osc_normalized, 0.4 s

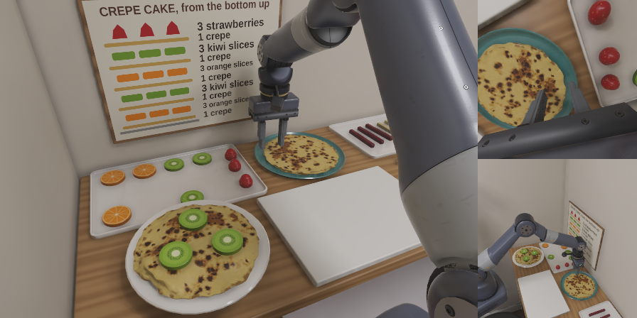R 576 -253 53, -1 0 -100, 43 90 0, 40. Base. Camera 107 256 437, 64 -55 -53, -65 -76 -1

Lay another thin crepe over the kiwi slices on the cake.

[-0.013, 0.026, -0.171, 0.000, 0.000, 0.000, 0.46, 0.000, 0.000, 0.000]
